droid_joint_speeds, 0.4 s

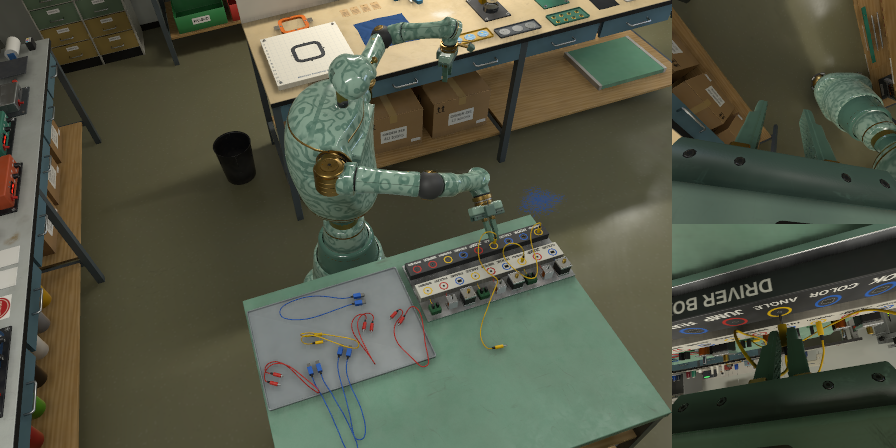R joints 93 -1 -129 62 -149 107 -80, 592 -166 78, 38 -69 -62, 88 48 0, 9. L joints 68 88 -48 105 143 -134 54, 360 500 265, 0 0 -100, -23 -97 0, 41. Torso joints 390. Base. Camera 444 -1423 1640, -21 61 -77, 97 21 -9

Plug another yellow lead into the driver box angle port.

[-0.04, -0.01, -0.01, -0.04, -0.01, -0.03, 0.02, 1.00, 0.00, 0.00, 0.00, 0.00, 0.00, 0.00, 0.00, 0.63, 0.000, 0.000, 0.000, 0.000]
